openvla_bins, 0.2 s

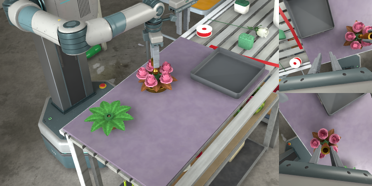R 68 -134 1559, 6 74 67, 18 65 -74, 36. L 197 -289 1658, 7 74 67, -76 47 -45, 34. Base. Camera 1086, -7 -74 -67

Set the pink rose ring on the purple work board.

128 128 128 128 128 128 0 128 128 128 128 128 128 67 128 128 128
